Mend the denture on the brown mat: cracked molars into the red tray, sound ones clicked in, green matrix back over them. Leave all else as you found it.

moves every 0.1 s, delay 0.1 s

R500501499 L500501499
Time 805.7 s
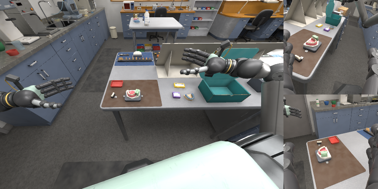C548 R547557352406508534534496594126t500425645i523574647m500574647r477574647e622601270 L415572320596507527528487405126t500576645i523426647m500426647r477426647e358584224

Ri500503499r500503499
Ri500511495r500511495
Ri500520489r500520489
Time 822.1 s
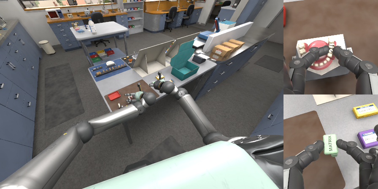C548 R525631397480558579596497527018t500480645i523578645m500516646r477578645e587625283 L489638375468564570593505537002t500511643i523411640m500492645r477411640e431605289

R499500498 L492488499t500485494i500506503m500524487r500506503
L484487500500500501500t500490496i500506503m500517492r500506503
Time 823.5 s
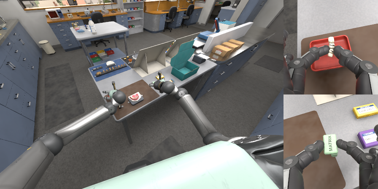C548 R525631397480557579596497527018t500480645i523578645m500516646r477578645e587625283 L442639380461560570592516537003t500513644i523423646m500492645r477423646e401607276

L497509499
hold
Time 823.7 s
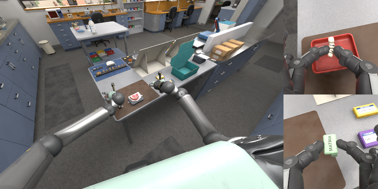C548 R525631397480558579596497527018t500480645i523578645m500516646r477578645e587625283 L440642380461560570591517537003t500513644i523423646m500492645r477423646e401608275

hold
L500503499
L500506500
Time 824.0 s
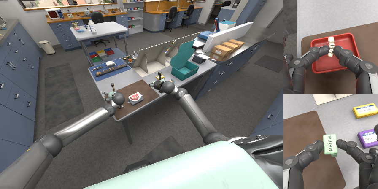C548 R525631397480557579596497527018t500480645i523578645m500516646r477578645e587625283 L440642380461560570591517537003t500513644i523423646m500492645r477423646e400608275

L501508499
L500509499
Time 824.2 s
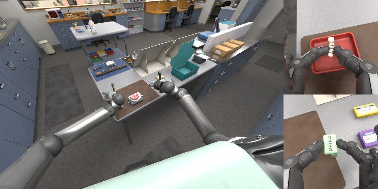C548 R525631397480557579596497527018t500480645i523578645m500516646r477578645e587625283 L440644380461560570591517537003t500513644i523423646m500492645r477423646e401608275

hold
L500502499
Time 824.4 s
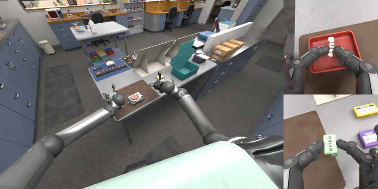C548 R525631397480557579596497527018t500480645i523578645m500516646r477578645e587625283 L441645380461560570591517537003t500513644i523423646m500492645r477423646e401609275

hold
hold
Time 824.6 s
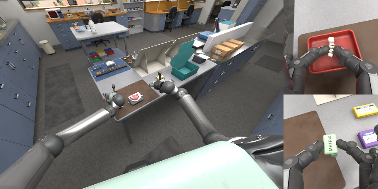C548 R525631397480557579596497527018t500480645i523578645m500516646r477578645e587625283 L441646380461560570591517537003t500513644i523423646m500492645r477423646e401609275

Lt500491496m500513494
L499499499t500497499m500505498
Lt500501500m500499500
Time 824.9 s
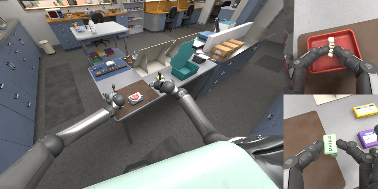C548 R525631397480557579596497527018t500480645i523578645m500516646r477578645e587625283 L441646380461560570591517537003t500513644i523423646m500492645r477423646e401609275

L500499498
L500495498t500501500
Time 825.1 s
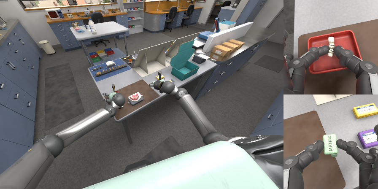C548 R525631397480557579596497527018t500480645i523578645m500516646r477578645e587625283 L441646380461560570591517537006t500513644i523423646m500490646r477423646e401609275

L500490499t500501500m500500499
L500483498500500499500t500503500m500498500
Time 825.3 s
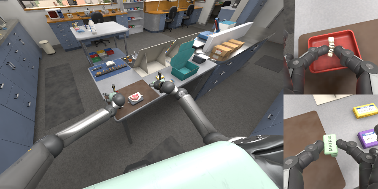C548 R525631397480557579596497527018t500480645i523578645m500516646r477578645e587625283 L441645380461560570591517537007t500514644i523423646m500490646r477423646e401608275

L502477495500500498500t500508500i500492496m500491500r500492496
L506471487501500498500t500511500i500486492m500487501r500486492
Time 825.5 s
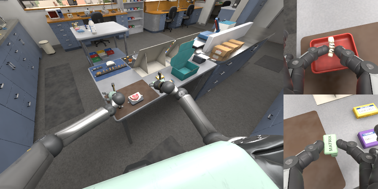C548 R525631397480557579596497527018t500480645i523578645m500516646r477578645e587625283 L441641380461560570592516537009t500515644i523423646m500489645r477423646e401608275

L511468479501500497500t500508501i500484491m500490501r500484491
L516474470500499496500i500485490r500485490
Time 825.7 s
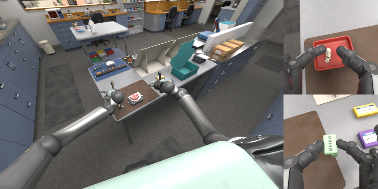C548 R525631397480557579596497527018t500480645i523578645m500516646r477578645e587625283 L442635378462561570592515537021t500521644i523416642m500482646r477416642e399607275

L520484464500499496500i500488491r500488491
L522497461500500497500i500492493r500492493e491493500
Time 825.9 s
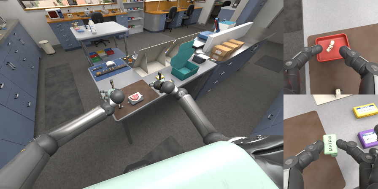C548 R525631397480557579596497527018t500480645i523578645m500516646r477578645e587625283 L445629372464562570592512537029t500524645i523406636m500478646r477406636e397605275

L522508461500500497500i500495496r500495496e493495499
L517518469500500496500e496496500
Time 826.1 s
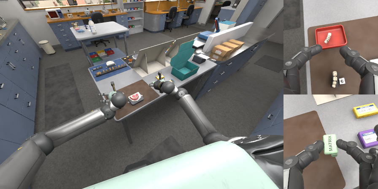C548 R525631397480557579596497527018t500480645i523578645m500516646r477578645e587625283 L450628363466562570592510537030t500525645i523400631m500477646r477400631e395603276

L512524477i500499499r500499499e498499499
L506522488500500498500e500503498
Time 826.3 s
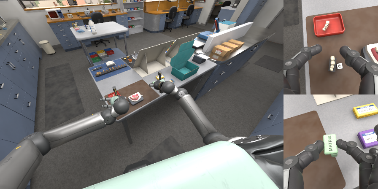C548 R525631397480557579596497527018t500480645i523578645m500516646r477578645e587625284 L454631356467563570593507537030t500525645i523397629m500477646r477397629e393602276

L503517494e501504497
L500510497e501504497
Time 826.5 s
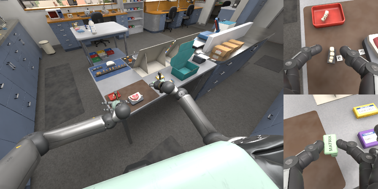C548 R525631397480557579596497527018t500480645i523578645m500516646r477578645e587625284 L456636354468563570593506537030t500525645i523399631m500477646r477399631e393601276

Le501503498
Li500497498r500497498
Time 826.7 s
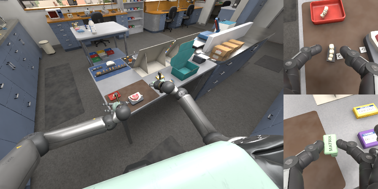C548 R525631397480557579596497527018t500480645i523578645m500516646r477578645e587625284 L456638353468564570593505537030t500525645i523401632m500477646r477401632e393602275

hold
L500502499t500498500i500497497m500501500r500497497
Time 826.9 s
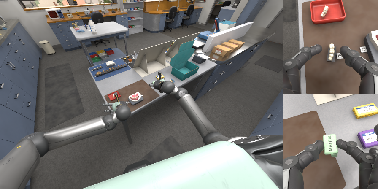C548 R525630397480557579596497527018t500480645i523578645m500516646r477578645e587625284 L456638353468564570593505537030t500525645i523401632m500477646r477401632e393602275

L500509499500500499500t500495500m500504500
L500516499t500495500
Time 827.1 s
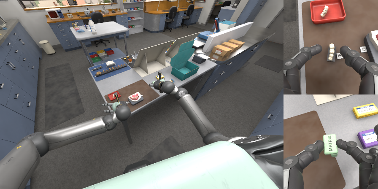C548 R525630397480557579596497527018t500480645i523578645m500516646r477578645e587625284 L456638353468564570593505537030t500525645i523399630m500477646r477399630e393602275

L500517498t500495500m500504500
L500513498t500495500m500504500
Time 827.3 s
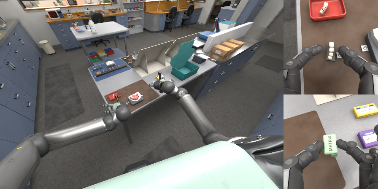C548 R525630397480557579596497527018t500480645i523578645m500516646r477578645e587625284 L456641353469564570593505537024t500522645i523398629m500480646r477398629e393603275

L500508499t500495500m500504500
L500505499t500495500m500504500e503499502
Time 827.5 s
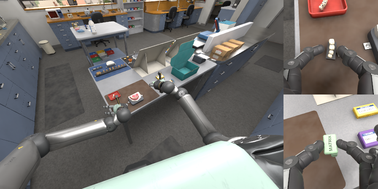C548 R525630397480557579596497527018t500480645i523578645m500516646r477578645e587625284 L456644353469564570593505537019t500519645i523398629m500482646r477398629e393603275

Lt500495500m500504500
Lt500499500m500504500
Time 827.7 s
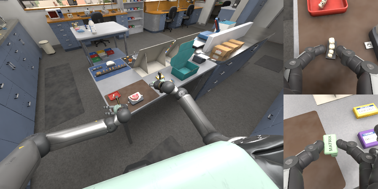C548 R525630397480557579596497527018t500480645i523578645m500516646r477578645e587625284 L456645353469564570593505537014t500516645i523398629m500484646r477398629e394603275

Lt500501500m500504500
Lm500505500
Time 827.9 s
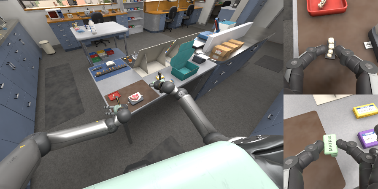C548 R525631397480557579596497527018t500480645i523578645m500516646r477578645e587625284 L456645353469564570593505537011t500515645i523398629m500487646r477398629e394602276

Lm500505500
Lt500495498m500505498
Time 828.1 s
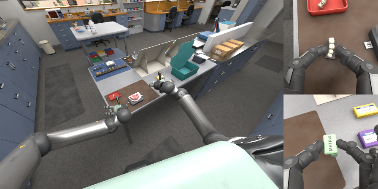C548 R525631397480557579596497527018t500480645i523578645m500516646r477578645e587625284 L456645353469564570593505537010t500516645i523398629m500489647r477398629e394602276

Lt500493497i500504503m500507496r500504503
Lt500492498i500506505m500507497r500506505
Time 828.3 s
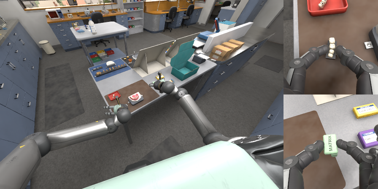C548 R525631397480557579596497527018t500480645i523578645m500516646r477578645e587625284 L456645353469564570593505537007t500515645i523398629m500490646r477398629e394602276

Li500506505m500508497r500506505
L499500499t500493498i500506504m500509497r500506504
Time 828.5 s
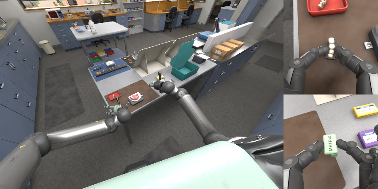C548 R525631397480557579596497527018t500480645i523578645m500516646r477578645e587625284 L456645353469564570593505537006t500514645i523402633m500491646r477402633e394602276

L499498499t500492497i500506505m500511495r500506505
L499493499t500491497i500506504m500512495r500506504
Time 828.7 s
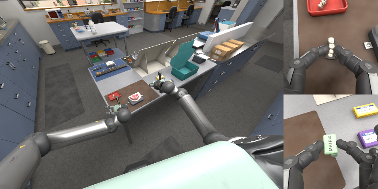C548 R525631397480557579596497527018t500480645i523578645m500516646r477578645e587625284 L456645353469564570593505537005t500513645i523406635m500491646r477406635e394602276

L500488499t500490496i500507504m500513494r500507504
L502482500i500507504m500514493r500507504
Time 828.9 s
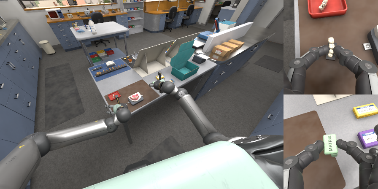C548 R525631397480558579596497527018t500480645i523578645m500516646r477578645e587625284 L456643353469564570593505537004t500513645i523409638m500491646r477409638e394602275

L506476503t500490496i500507504m500515493r500507504
L517471510
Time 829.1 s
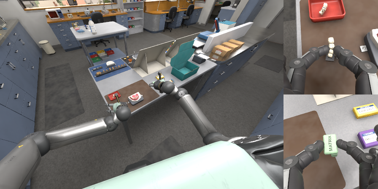C548 R525631397480557579596497527018t500480645i523578645m500516646r477578645e587625284 L457639354469564570593505537004t500513645i523413640m500491646r477413640e394602276

L528470517i500506503r500506503
L537478523i500506503r500506503
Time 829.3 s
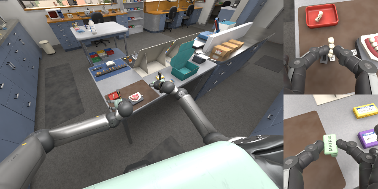C548 R525631397480557579596497527018t500480645i523578645m500516646r477578645e587625284 L461632357469564570593505537004t500513645i523417642m500491646r477417642e397602278

L543487527
L544497528500501500500t500489495m500516492
